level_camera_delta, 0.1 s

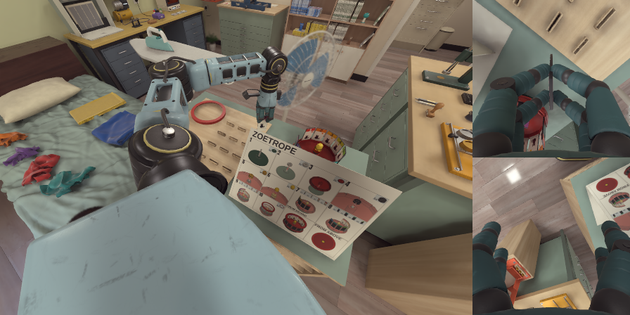R 424 268 -68, 0 100 0, -52 0 85, 112, tips 19 -66 131, 19 66 131, -19 66 131, -19 -66 131. L 112 440 518, -1 100 -1, -8 1 100, 0, tips 18 7 131, 19 -7 131, -19 -7 131, -19 7 130. Base. Head 59 54. Camera 624, 0 81 59, 100 0 0

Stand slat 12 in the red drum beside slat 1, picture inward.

R500500500500500500500 L563482500501474499500t500484492i500524486m500524485r500478487 B500500500 E499500
